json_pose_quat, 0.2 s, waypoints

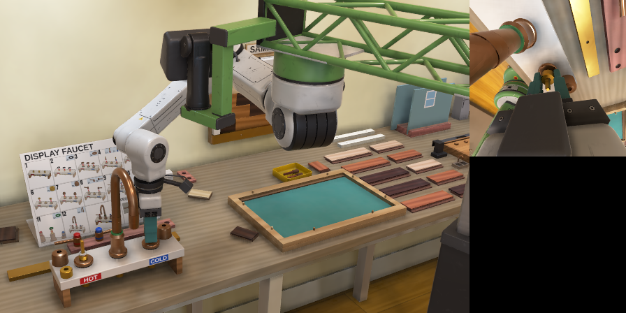R 643 154 900, 0 0 -100, 80 -60 0, 26. Base. Camera -320 948 1670, 60 -68 -41, -74 -67 3
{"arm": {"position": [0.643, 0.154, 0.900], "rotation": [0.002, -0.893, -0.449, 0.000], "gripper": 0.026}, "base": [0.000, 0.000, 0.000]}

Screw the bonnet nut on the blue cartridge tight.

{"arm": {"position": [0.643, 0.155, 0.900], "rotation": [0.002, -0.973, -0.233, -0.001], "gripper": 0.000}}
